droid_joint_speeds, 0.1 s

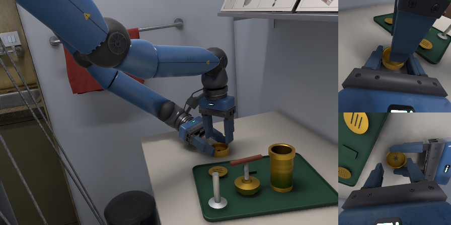R joints -27 33 45 0 -78 -8, 552 29 859, 0 0 -100, -58 82 0, 60. L joints 0 17 32 95 -53 53, 548 35 823, 50 -80 -34, -85 -53 0, 59. Torso joints 806. Base. Camera 290 -717 1245, 15 92 -35, 97 -21 -13

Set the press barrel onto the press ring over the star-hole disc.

[0.34, -0.26, 0.78, 0.03, -0.51, -1.51, 0.28, 0.00, 0.01, -0.03, 0.01, 0.00, -0.01, 0.48, 0.000, 0.000, 0.000, 0.00]
